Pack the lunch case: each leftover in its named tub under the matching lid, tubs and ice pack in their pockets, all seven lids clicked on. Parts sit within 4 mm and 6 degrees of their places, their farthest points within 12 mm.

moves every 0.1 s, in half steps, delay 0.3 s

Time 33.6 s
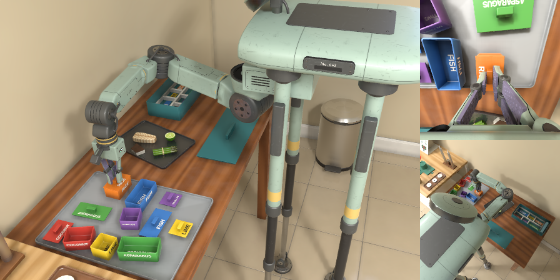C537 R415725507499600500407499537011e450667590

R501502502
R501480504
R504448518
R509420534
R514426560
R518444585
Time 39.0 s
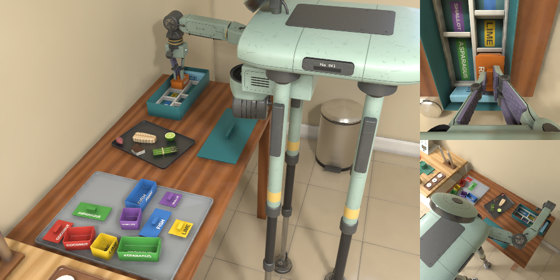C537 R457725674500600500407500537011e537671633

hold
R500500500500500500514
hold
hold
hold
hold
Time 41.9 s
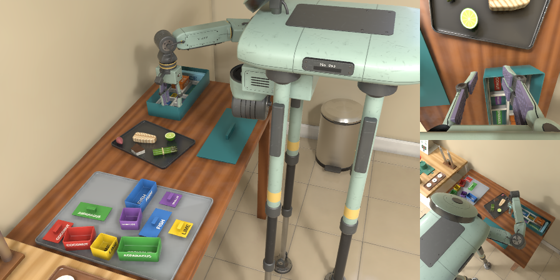C537 R454716599499600501411499545050e538658630

R497538434
R499536466498502501500
R499522488
hold
hold
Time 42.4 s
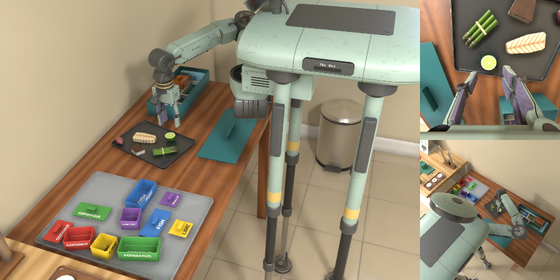C537 R453723577500600501412500548050e525656630

R500500500
hold
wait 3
R500518503
R500534503
R498536501
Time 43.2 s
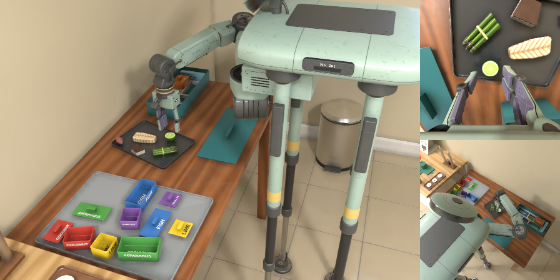C537 R453725576500600500412500548050e525656631

R500528500
R500514500
R500504500
hold
R500500500500500500486
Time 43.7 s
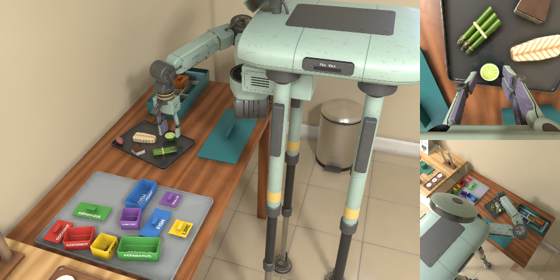C537 R453732576500600500412500548050e524660631

hold
hold
hold
hold
hold
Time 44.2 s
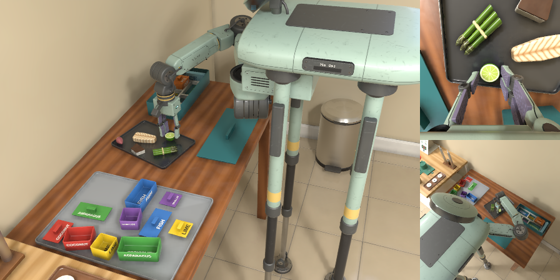C537 R453732576500600500412500548039e524660631

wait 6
R499482498
R498464494
R492450473
R485448445500498500500
R477458419499496498500
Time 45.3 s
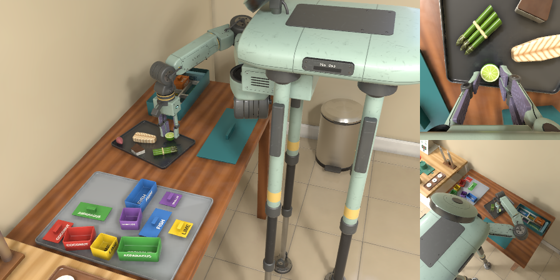C537 R453729576500600500412500548038e524658631

R473472404e396490480
R471486398500496500500e383508477
R472494395e380502464
R472498395500498500500e386492452
R473498394500498500500e383514447
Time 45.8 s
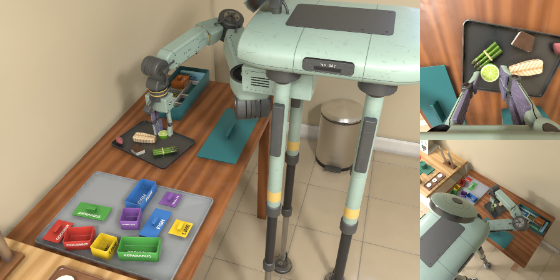C537 R448719558500600500411500546038e502653626

R472500395498496501500e389520442
R470500394498496501500e397504430
R470500397
R472500393498498501500
R473500397498496501500
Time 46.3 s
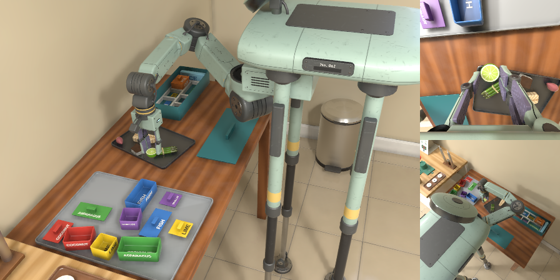C537 R440718530500600500410500544038e473654611

R471500398
R470500394498496501500
R470500394
R471500398498498501500
R470498394498496501500
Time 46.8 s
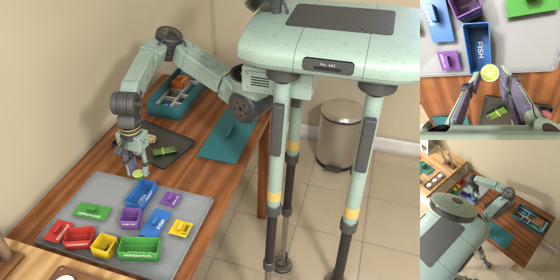C537 R433718502500600500409500541038e453652587

R470500394
R472500395
R471500398498496501500
R472500403
R475500423
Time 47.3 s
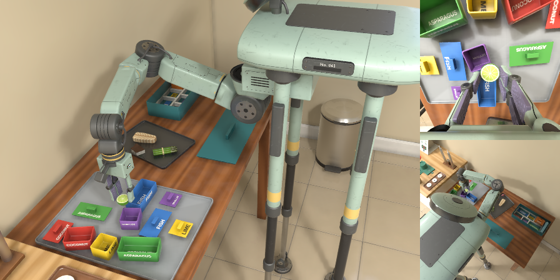C537 R425718474501600500408501539038e442653560

R482500448
R492500476
R497500492
hold
hold
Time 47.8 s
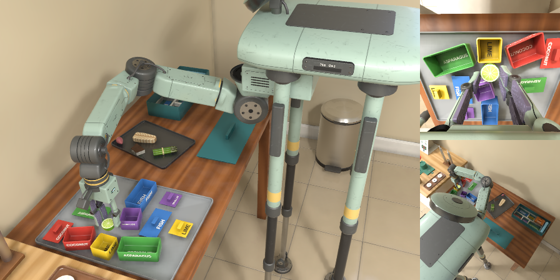C537 R420718454501600500407501537038e440656542

hold
hold
hold
R500500500500498500500
hold
hold
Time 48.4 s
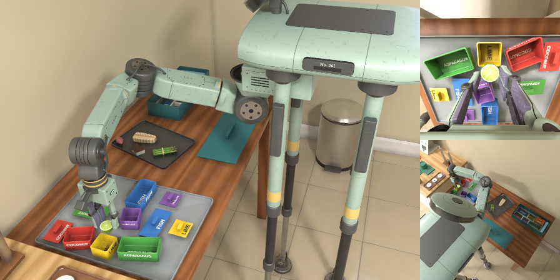C537 R420718454500600500407500537038e440656542

R494500482
R487504464
R489518463501500502500
R492532476
R496532488
